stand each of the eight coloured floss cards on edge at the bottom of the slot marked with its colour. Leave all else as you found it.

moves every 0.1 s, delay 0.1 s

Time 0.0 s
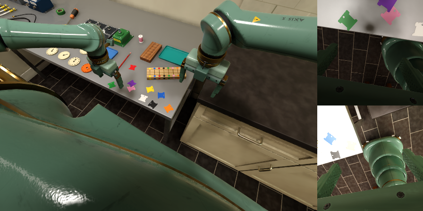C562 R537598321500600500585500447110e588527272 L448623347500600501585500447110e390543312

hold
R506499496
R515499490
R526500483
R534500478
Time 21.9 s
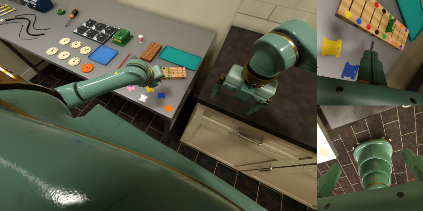C562 R562598305501600500585499447110e611524255 L503632360532581549588455515000e416593301

L513499537494508527500
L511502533494507525500
L509506526495506520500
L505509518497504513500
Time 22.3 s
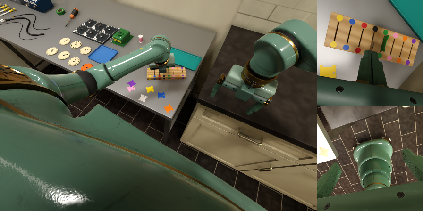C562 R562598305500600500585499447110e611524255 L508632375505592539599491507000e439590317

L502510510499502506500
L500508505
hold
hold
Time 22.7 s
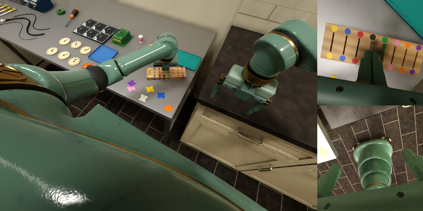C562 R562598305500600500585500447110e611524255 L509636379498593537600500505000e448588321

L500500499
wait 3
L500500499
L501502499500500501500
L501504499
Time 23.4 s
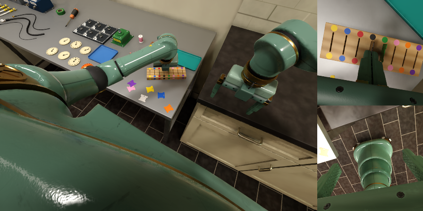C562 R562598305500600500585500447110e611524255 L509636379499593537600500505000e448588321

L500504498
L500503496
L500501496
L500501498496500500500
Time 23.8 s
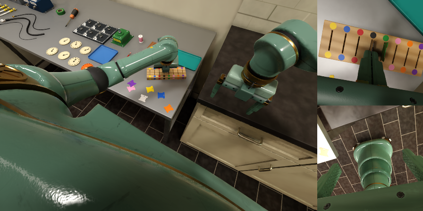C562 R562598305500600500585500447110e611524255 L509638378498593537600500505000e449589320

L500502500491500499500
L500503502492500499500
L500504502496500500500
L500505501498500500500
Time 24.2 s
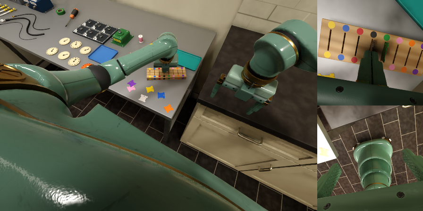C562 R562598305500600500585500447110e611524255 L509639378498596528600500505000e450588321

L500505501498500500500
L500505501498500500500
hold
L499502500
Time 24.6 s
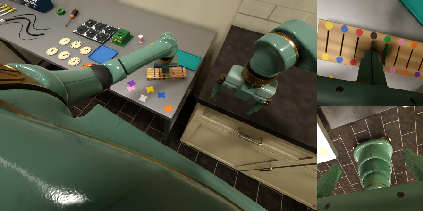C562 R562598305500600500585500447110e611524255 L509641379498597526600500505000e452588322

hold
hold
L500500500
hold
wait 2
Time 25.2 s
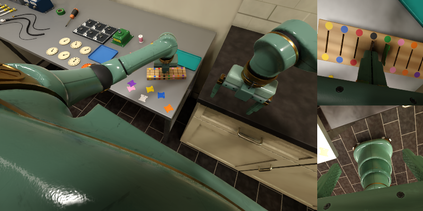C562 R562598305500600500585500447110e611524255 L509641379498597526600500505000e452588322

L500500500500500500513
hold
hold
hold
L500498499
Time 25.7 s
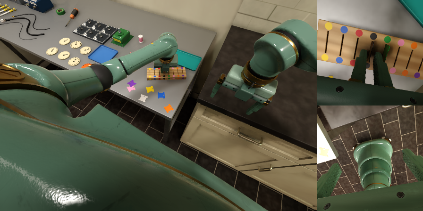C562 R562598305500600500585500447110e611524255 L509641379498597526600501505013e452587322

L499488499
L499474498
L500459497500500499500
L500449496500499498511
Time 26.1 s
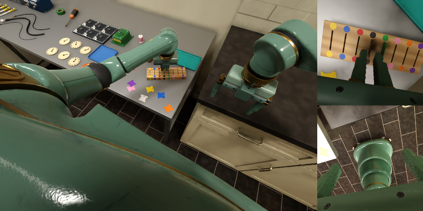C562 R562598305500600500585500447110e611524255 L509637379498597526600500505013e451587322

L500448491500497492500
L501454485500494485500
L500475478500492480500
L501497475500491477500
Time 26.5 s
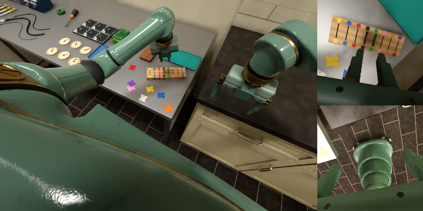C562 R562598305500600500585500447110e611524255 L509615374512596527598485510024e446585324

L502517473501490475500
L502527474501490474500
L502533474501490474500
L501535476501490475500
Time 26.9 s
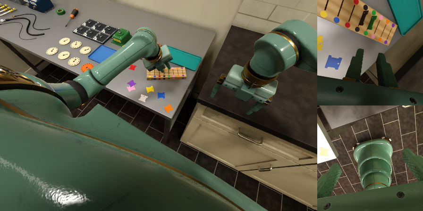C562 R562598305500600500585500447110e611524255 L510621364537588531587456521024e432594310

L501536477502490475500
L501534478502490475500
L500527482502492480500
L499521488501495486500
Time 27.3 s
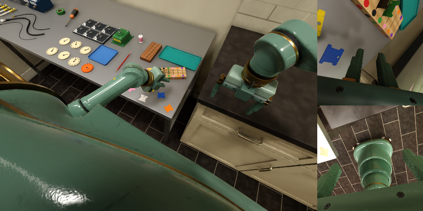C562 R562598305500600500585500447110e611524255 L511636354562567540559426531024e422602287

L500512494501497492500
hold
L500500499
hold
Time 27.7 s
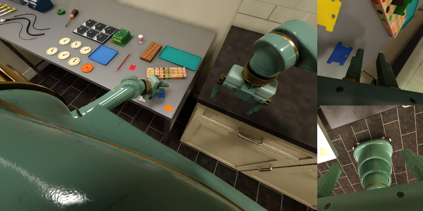C562 R562598305500600500585500447110e611524255 L511641352567560544551420532024e421604279

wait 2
L500503499
L499511498500501500500
L498515497
L498512498
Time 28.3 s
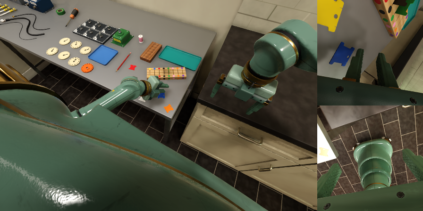C562 R562598305500600500585500447110e611524255 L511643351567560543551420532024e421604279

L498507496499499500500
L494506492499498500500
L488505485499495501500
L480503476499491501500
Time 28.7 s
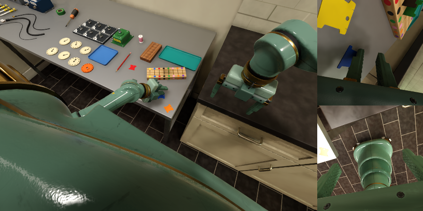C562 R562598305500600500585500447110e611524255 L510645350567559544550420533022e420604277

L474503470499489501500
L473503469499488501500
L476503472499488501500
L480502477499490501500
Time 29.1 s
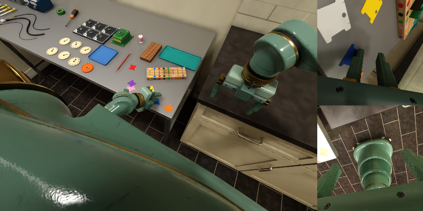C562 R562598305500600500585500447110e611524255 L501645340561559553545419539023e419604258

L486503484499494501500
hold
L498503498499499501500
L499502499
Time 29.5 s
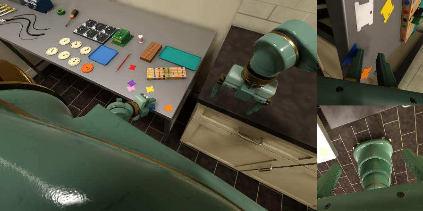C562 R562598305500600500585500447110e611524255 L495645333556559558541419543023e420602245

L499502499
L498502498
L497502496
L497500495
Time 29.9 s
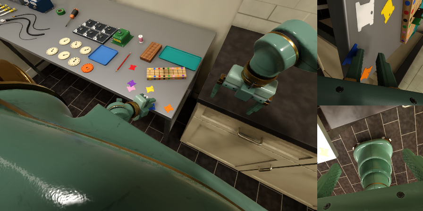C562 R562598305500600500585500447110e611524255 L495645333555560558541420543023e420602245

L498494497
L496490493502500498500
L491490483508500493500
L486495476512500488500
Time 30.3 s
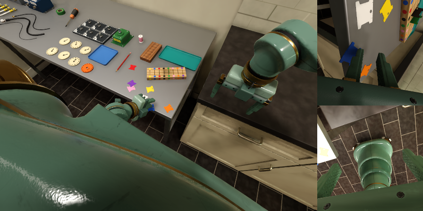C562 R562598305500600500585500447110e611524255 L494643331555559559540419543024e419600242

L485499475514500486500
L488505481514500487500
L491511487514501488500
L494515492512501489500
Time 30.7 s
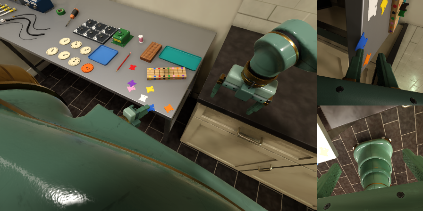C562 R562598305500600500585500447110e611524255 L489642322563540566527408529024e410592236

L497514498509501491500
L502510505506500493500
L507504513
L508500516501500499500
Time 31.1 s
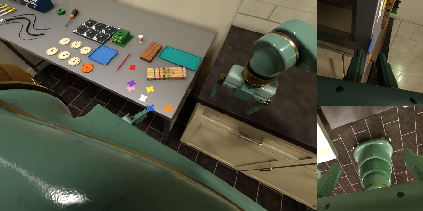C562 R562598305500600500585500447110e611524255 L487648320569519570513402513024e409594242

L506499511
L503499505
hold
hold
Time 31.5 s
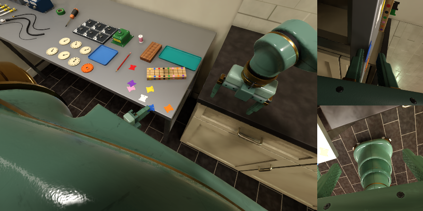C562 R562598305500600500585500447110e611524255 L490648325569517571512401512024e410596245

hold
L499500500
L498499499500500500476
hold
hold
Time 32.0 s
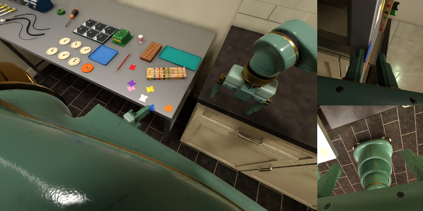C562 R562598305500600500585500447110e611524255 L490648325569517571512402513024e410596245

hold
L501498501500500501500
L501489504500500506500
L501479509500501512500
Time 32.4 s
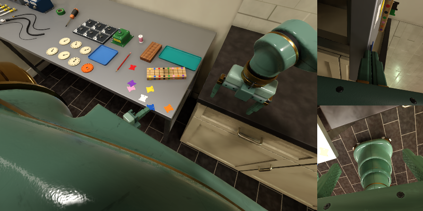C562 R562598305500600500585500447110e611524255 L490648325569518571512402513000e410596245

L503476519500502519500
L504477528500502524500
L504480533500502527500
L504483534500503528500e516517524
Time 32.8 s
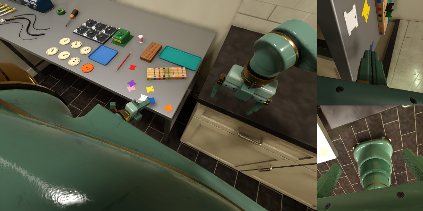C562 R562598305500600500585500447110e611524255 L491640331565531569532406512000e412596243

L504485536500503529500e518519537
L504487538500502529500e522519545
L504489537500502528500
L504489537500502528500
